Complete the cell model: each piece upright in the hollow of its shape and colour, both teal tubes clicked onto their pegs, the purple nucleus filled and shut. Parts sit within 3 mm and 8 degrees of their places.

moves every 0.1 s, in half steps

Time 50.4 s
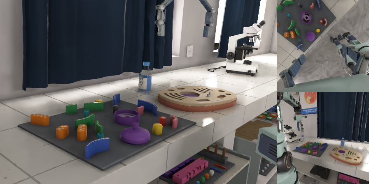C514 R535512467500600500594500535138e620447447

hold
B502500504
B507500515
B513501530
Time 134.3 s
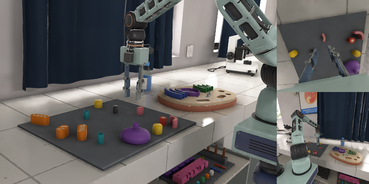C514 R494573523500600500586500449041e549473463

R415500411500488500500e476528459
R415502409498488502500
R417502411498488502500
R417502413500486502500
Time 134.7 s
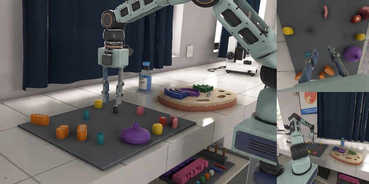C514 R477573506501600500590499456041e545478458

R415502411500486502500
R415504411500488502500
R417508413498488500500
R417512413498488500500
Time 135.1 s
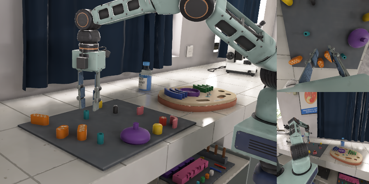C514 R459574487501600500594499465041e538488455

R426516422500488502500
R439518433500490502500
R455522451498494502500
R469526471498496502500
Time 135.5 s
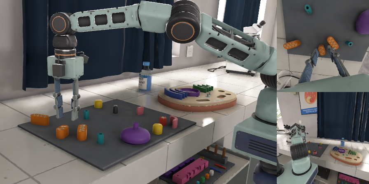C514 R445578472501600500596499472041e530503456

R482524484
R493516493
R498510500
R500504502
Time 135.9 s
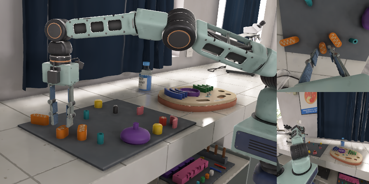C514 R443582470501600500596499473041e529507456

hold
hold
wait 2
R498500502
hold
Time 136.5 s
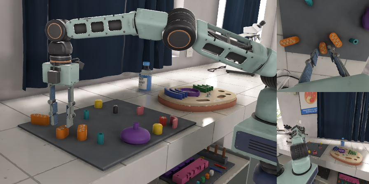C514 R442582470500600499596500473041e529507456

hold
hold
R502508500500498500500
R502518500
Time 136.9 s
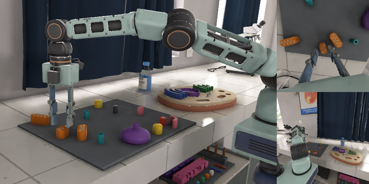C514 R443583470500600499596499473041e529507456

R500524498
R500524500e501508492
R500516500e501508490
R500508500500500500481
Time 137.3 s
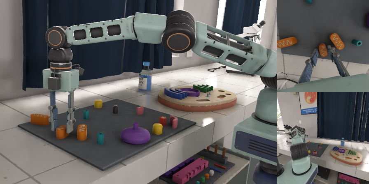C514 R443587470500600499596500473041e528508455

hold
hold
hold
hold
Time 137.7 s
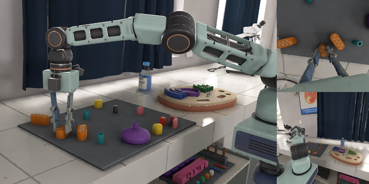C514 R443588470500600500596499473028e528509455

hold
R500498500
R500486500500500500490
R502472502
R509454511
